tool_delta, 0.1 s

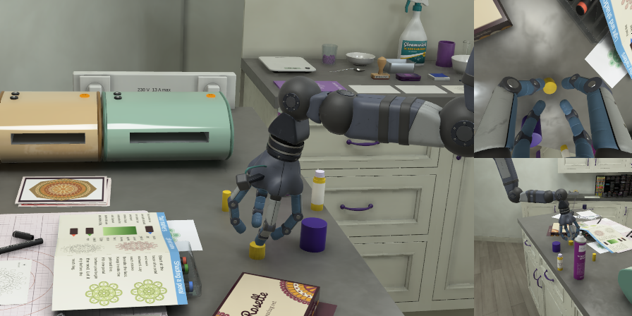R 66 565 1259, -21 97 10, -8 -12 99, 42, tips 0 -29 146, 30 0 146, 0 29 147, -30 0 146. Base. Camera 619, 2 33 94, 100 -5 0

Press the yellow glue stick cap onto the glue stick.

R497499515508485500497t500501500i499500501m500498500r501500501 B500500500
